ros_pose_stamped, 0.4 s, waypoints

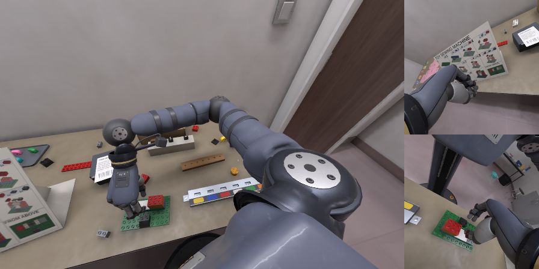R 340 -12 109, 0 0 -100, -80 60 0, 26, tips 15 27 123, 24 68 125, 7 68 125, -10 40 66, -21 39 59. L 396 359 266, 0 0 -100, -100 0 0, 0, tips 15 -41 124, 23 -50 125, 6 -49 125, -10 -41 60, -22 -40 55. Base. Head -42 46. Camera 109 -55 549, 52 -47 -72, -67 -74 0
right_pose: {position: {x: 0.3404, y: -0.0119, z: 0.1093}, orientation: {x: -0.449, y: 0.894, z: -0.002, w: 0.001}}
right_gripper: {position: 0.0258}
right_thumb: {thumb_x: 0.0153, thumb_y: 0.0275, thumb_z: 0.1234}
right_index: {index_x: 0.0235, index_y: 0.0681, index_z: 0.1247}
right_middle: {middle_x: 0.0065, middle_y: 0.0684, middle_z: 0.1245}
right_ring: {ring_x: -0.0101, ring_y: 0.0403, ring_z: 0.0657}
right_little: {little_x: -0.0212, little_y: 0.0395, little_z: 0.0591}
left_pose: {position: {x: 0.3965, y: 0.3590, z: 0.2661}, orientation: {x: -0.707, y: 0.707, z: 0.000, w: 0.001}}
left_gripper: {position: 0.0000}
left_thumb: {thumb_x: 0.0150, thumb_y: -0.0412, thumb_z: 0.1235}
left_index: {index_x: 0.0234, index_y: -0.0500, index_z: 0.1252}
left_middle: {middle_x: 0.0059, middle_y: -0.0495, middle_z: 0.1246}
left_ring: {ring_x: -0.0098, ring_y: -0.0411, ring_z: 0.0602}
left_little: {little_x: -0.0216, little_y: -0.0403, little_z: 0.0548}
base: {forward: 0.0000, left: 0.0000, turn_left: 0.000}
head: {pan: -0.734, tilt: 0.800}

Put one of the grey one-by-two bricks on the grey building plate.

right_pose: {position: {x: 0.3723, y: 0.1112, z: 0.1059}, orientation: {x: -0.368, y: 0.930, z: -0.002, w: 0.001}}
right_gripper: {position: 0.0319}
right_thumb: {thumb_x: 0.0154, thumb_y: 0.0231, thumb_z: 0.1241}
right_index: {index_x: 0.0242, index_y: 0.0701, index_z: 0.1250}
right_middle: {middle_x: 0.0066, middle_y: 0.0703, middle_z: 0.1248}
right_ring: {ring_x: -0.0102, ring_y: 0.0403, ring_z: 0.0658}
right_little: {little_x: -0.0206, little_y: 0.0394, little_z: 0.0598}
left_pose: {position: {x: 0.3969, y: 0.3594, z: 0.2659}, orientation: {x: -0.707, y: 0.707, z: -0.001, w: 0.000}}
left_thumb: {thumb_x: 0.0151, thumb_y: -0.0435, thumb_z: 0.1227}
left_index: {index_x: 0.0234, index_y: -0.0487, index_z: 0.1250}
left_middle: {middle_x: 0.0061, middle_y: -0.0485, middle_z: 0.1240}
left_ring: {ring_x: -0.0099, ring_y: -0.0411, ring_z: 0.0595}
left_little: {little_x: -0.0207, little_y: -0.0402, little_z: 0.0542}
base: {forward: -0.0001, left: 0.0000, turn_left: 0.000}
